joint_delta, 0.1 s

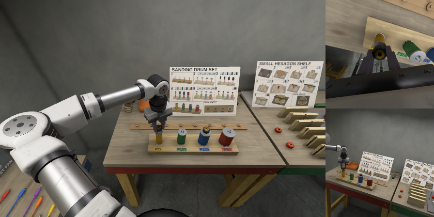R joints -60 100 90 114 80 86 -83, 686 18 140, -1 0 -100, 48 -88 0, 29. Torso joints 675. Base. Head 0 41. Camera 254 0 635, 75 0 -66, 0 -100 0

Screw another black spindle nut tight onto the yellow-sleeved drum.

R501495509503509494498472 B500500500 E500500
